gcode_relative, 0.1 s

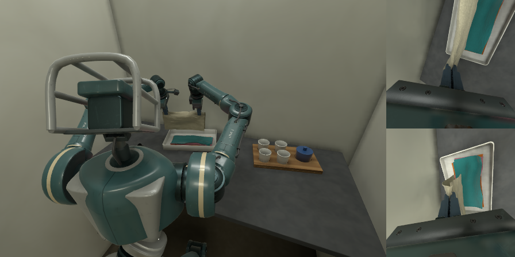R 614 -135 196, 34 0 -94, -94 0 -34, 2. L 614 61 198, 34 0 -94, -94 2 -34, 2. Base. Camera -341 -263 635, 86 15 -49, 14 -99 -6

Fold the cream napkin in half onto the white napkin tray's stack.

T1 G91 G1 X7.8 Y-9.5 Z-1.7 A0.2 B-0.7 C0.2 S1.6
T2 G91 G1 X7.1 Y-9.2 Z-1.1 A-0.2 B-0.5 C0.4 S1.6
